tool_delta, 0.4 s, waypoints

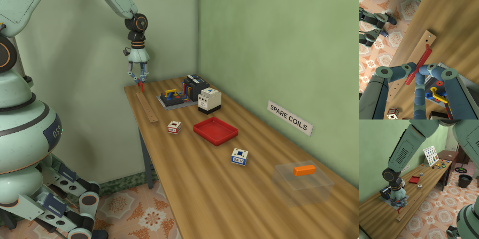R -202 360 996, -6 100 -2, 93 6 37, 4, tips 0 -14 146, 6 5 144, -5 5 144. Base. Camera 462, -2 51 86, 100 5 0

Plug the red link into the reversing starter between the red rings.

R471544462501498474502t500518490i482488486m518487485
